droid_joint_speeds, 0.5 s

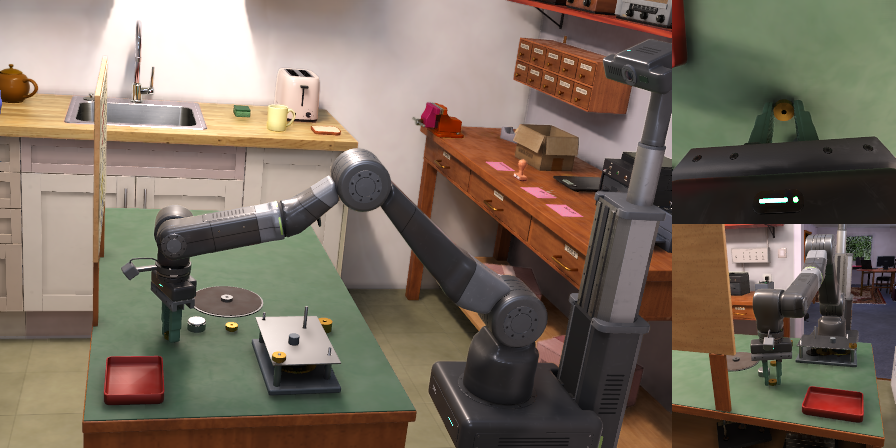R joints 0 59 44 0 77 -24, 744 -60 15, 0 0 -100, 42 -91 0, 24. Torso joints 410. Base. Camera 733 1509 798, -18 -93 -32, -98 15 10

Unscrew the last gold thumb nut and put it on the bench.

[0.00, 0.00, 0.00, 0.00, 0.00, 0.00, 0.64, 0.000, 0.000, 0.000, 0.000]
